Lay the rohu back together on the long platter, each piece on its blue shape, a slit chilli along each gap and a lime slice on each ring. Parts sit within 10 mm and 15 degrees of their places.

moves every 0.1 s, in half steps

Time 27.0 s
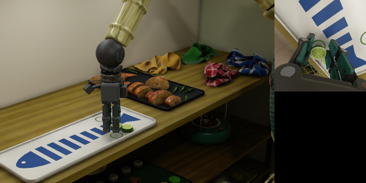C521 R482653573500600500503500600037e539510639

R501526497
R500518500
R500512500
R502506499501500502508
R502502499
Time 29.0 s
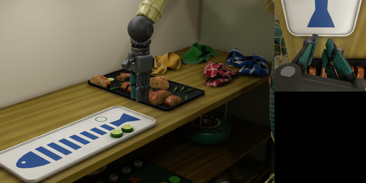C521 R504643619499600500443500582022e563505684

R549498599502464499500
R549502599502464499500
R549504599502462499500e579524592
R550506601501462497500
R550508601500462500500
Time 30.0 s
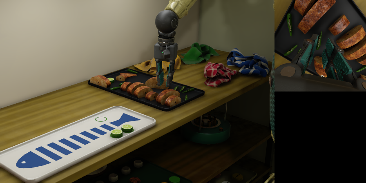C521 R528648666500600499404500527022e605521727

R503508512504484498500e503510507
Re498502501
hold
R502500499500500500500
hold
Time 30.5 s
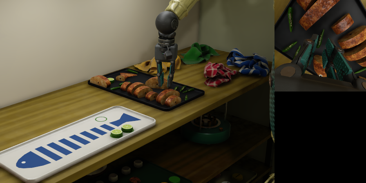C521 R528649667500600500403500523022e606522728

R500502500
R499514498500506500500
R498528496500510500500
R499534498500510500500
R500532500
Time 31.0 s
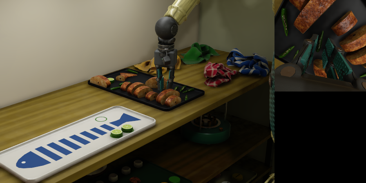C521 R528655666500600500404500529022e602523727

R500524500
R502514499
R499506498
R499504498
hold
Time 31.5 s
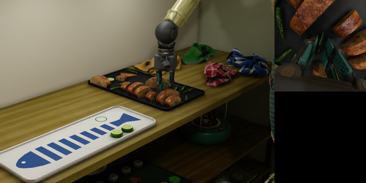C521 R528658666500600500404500528022e600524727

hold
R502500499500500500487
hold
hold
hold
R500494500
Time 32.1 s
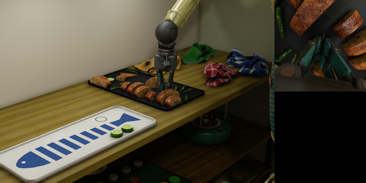C521 R528658666500600500404500528011e600524727

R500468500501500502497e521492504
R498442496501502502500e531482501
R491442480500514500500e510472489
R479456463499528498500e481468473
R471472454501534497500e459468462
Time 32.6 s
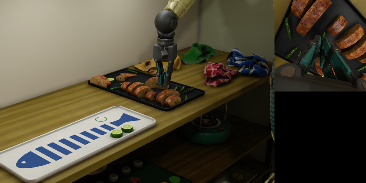C521 R526647663499600500408500539010e602519725

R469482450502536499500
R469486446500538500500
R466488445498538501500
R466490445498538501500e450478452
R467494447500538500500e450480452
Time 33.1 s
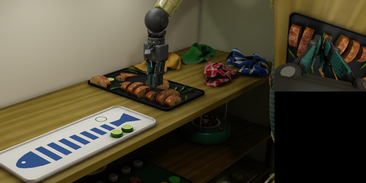C521 R517643648500600500427500569010e588510711

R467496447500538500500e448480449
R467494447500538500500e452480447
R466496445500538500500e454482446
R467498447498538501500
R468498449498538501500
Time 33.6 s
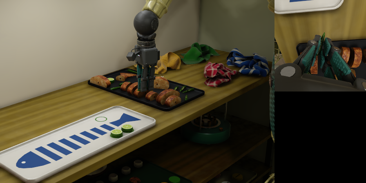C521 R508642633500600500457500590010e574505696

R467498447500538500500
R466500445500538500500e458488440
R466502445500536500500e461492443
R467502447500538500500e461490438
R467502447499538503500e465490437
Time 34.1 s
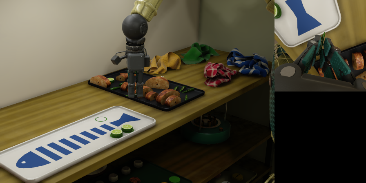C521 R498642619500600500492500600010e562501678

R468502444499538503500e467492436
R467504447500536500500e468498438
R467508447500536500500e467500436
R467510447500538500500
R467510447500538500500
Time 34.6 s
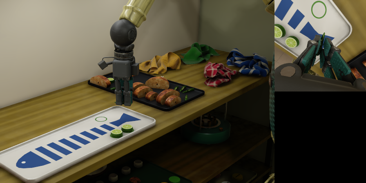C521 R489644604500600500528500596010e553500660

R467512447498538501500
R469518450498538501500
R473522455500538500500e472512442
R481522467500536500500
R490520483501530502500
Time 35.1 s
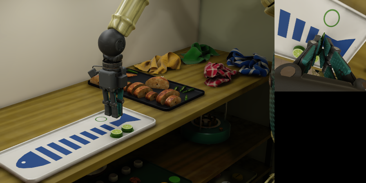C521 R481649591500600500560500580010e545503643

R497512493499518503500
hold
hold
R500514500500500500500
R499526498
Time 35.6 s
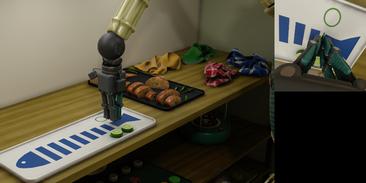C521 R481651590499600500567501575010e544503640

R499528498
R500520500
R500510500500502500500
R500504500500502500511
hold
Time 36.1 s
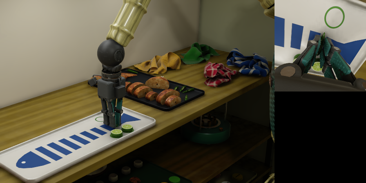C521 R481657590500600500567500574015e542506638

hold
hold
R502496499
R502482499e509492509
R502464504500498500500e517484519
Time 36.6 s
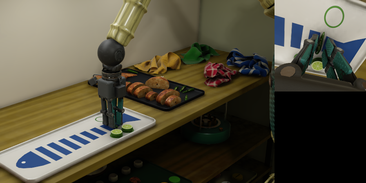C521 R481655590500600500567500574022e542505639

R513458518500488500500e525478535
R525464537500476500500
R534476551500468500500
R537482558500464500495
R540488559500462500500e533494573
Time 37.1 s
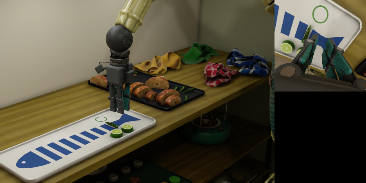C521 R488647601499600500549501587019e551499652

R540490559502462499500e532498576
R540492561502462499500e533498573
R540494559500462500500
R540494559500462500500
R540494559502462499500
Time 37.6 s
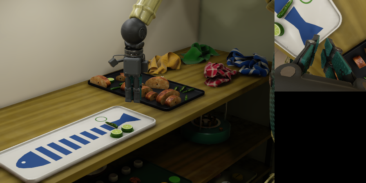C521 R499645617499600500514501599017e561499673

R540496559501462497500e543510571
R540498559499462498500e544514574
R539498562500462500500e548512573
R540496561502462499500e551512569
R541498558502462499500e552514567
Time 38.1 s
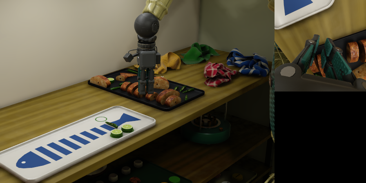C521 R510644634500600500477500597017e574502692

R540498559500462500500e556516565
R539498562500462500500e557516564
R540500561502462499500e558520561
R540500559502462499500e561522558
R540500559502462499500e566524558
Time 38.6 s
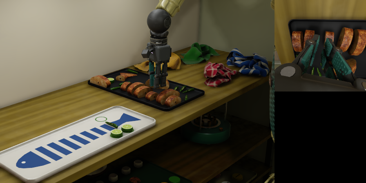C521 R520644649500600500446500584017e591507711

R540500559500462500500e567526557
R540502561500462500500e570528554
R540504559502462499500e569530550
R539504557502462499500
R539504557502462499500
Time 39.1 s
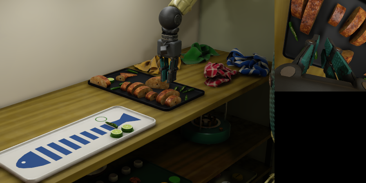C521 R532644668500600500418500557017e611516726

R537506553500464500500
R527508540500468500500e552532532
R515508524502474499500e528522518
R505504511502484499500
hold
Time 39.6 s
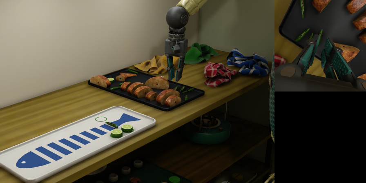C521 R538646677500600499405500533017e623523733

hold
hold
R502518499502506499500
R504536500502512499500
R504544498e477514504
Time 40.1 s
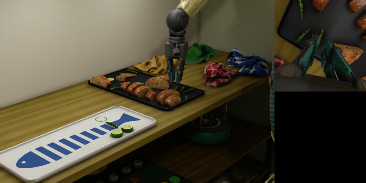C521 R539650678500600500407500537017e620523732

R501542497
R500532500
R500518500
R499508498
R502504499
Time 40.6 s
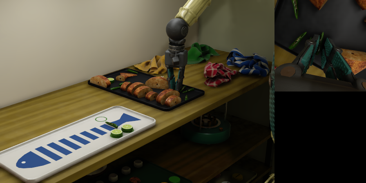C521 R539658677500600500407500537017e616525733

R500502500
hold
R499498498500500500492
hold
hold
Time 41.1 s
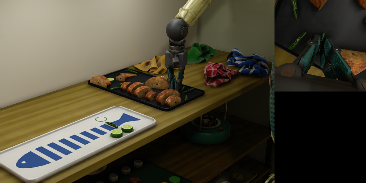C521 R539658677500600500407500537011e615526733

hold
R500498500
R502486499
R501470497
R501456497e528492503
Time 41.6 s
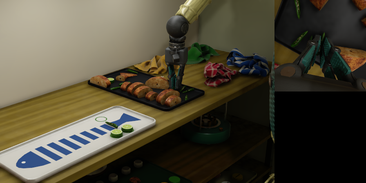C521 R539655678500600500407500537011e617524733

R498452495500504500500e527488501
R484462474500518500500
R466472449500530500500
R453484434500536500500e422460454
R450488428500538500500e415464448
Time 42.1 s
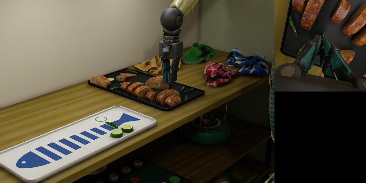C521 R531645666500600500418500558011e610516726

R452492427500540500500e413466443
R453494429500538500500e416470441
R449496426498538501500e420474439
R449496426498538501500e425476435
R452498427498538501500e428478434
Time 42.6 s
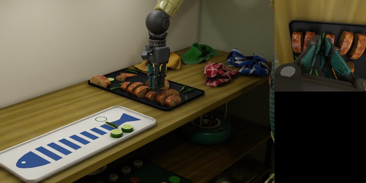C521 R517644646500600501445500583011e587507708

R453498429500538500500e432480432
R450498428500538500500e434484431
R449498426498538501500e438486429
R452500427498538501500e441488428
R450500428499538503500e444490424
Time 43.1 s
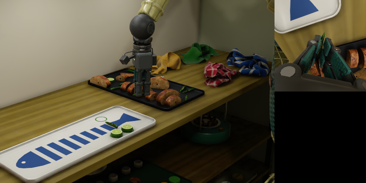C521 R504644626500600500478500598011e568503688

R450502428501538502500e447494425
R450502428500538500500
R450504428498540501500
R452504427498538501500
R452504427500538500500e457504425
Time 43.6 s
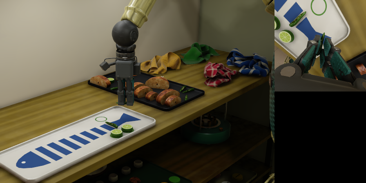C521 R490645606500600500515500599011e554502666

R452506427500538500500e458508427
R453508429498538501500e462510425
R453508429499538503500e466512423
R455512435501538502500e467516427
R461516443500536500500
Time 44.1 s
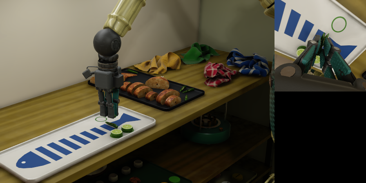C521 R477648587500600501550499587011e544505645

R474518461498536501500
R486516478499536503500
R494508492501522502500
hold
hold
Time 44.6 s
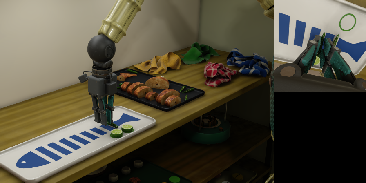C521 R474651583500600500567500575011e541507635

hold
R500514500
R500526500
R498528501
R498518501
